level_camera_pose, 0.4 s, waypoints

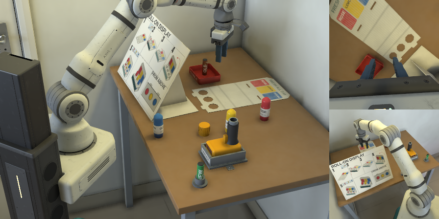R 215 864 1729, 0 100 0, -47 0 -88, 44. Base. Camera 1024, 0 54 84, 100 1 0
R554716682500600500453500412044 B500500500

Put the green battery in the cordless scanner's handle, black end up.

R560707646500600499447499415044
